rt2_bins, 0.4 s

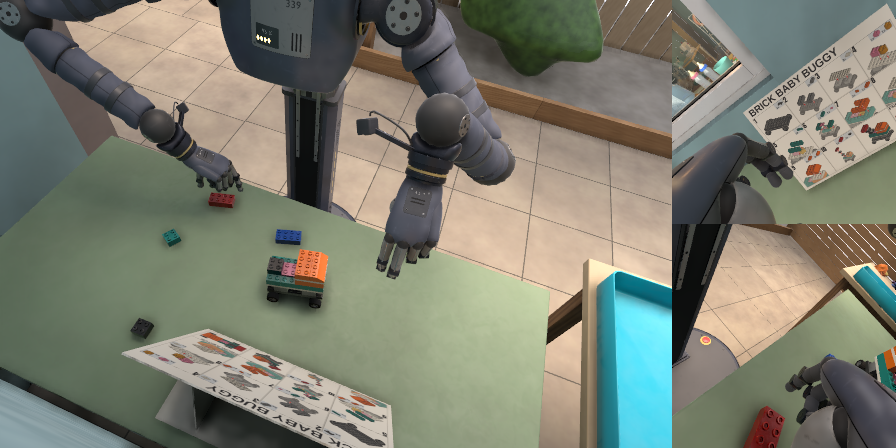R 226 -140 60, 1 0 -100, -21 98 0, 60, tips 15 -5 124, 15 98 126, 7 44 74, -10 40 66, -21 39 60. L 454 316 324, 0 0 -100, -100 -1 0, 44, tips 15 -17 124, 23 -76 125, 6 -76 125, -10 -40 66, -22 -39 60. Base. Camera 831 290 883, -58 -11 -81, -29 96 8

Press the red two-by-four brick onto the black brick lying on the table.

0 128 128 128 128 128 128 96 128 128 128 128 128 128 128 128 128 128 128 128 128 128 128 125 137 134 128 129 128 137 128 128 128 128 128 128 128 128 128 128 128 128 128 128 128 128 128 128
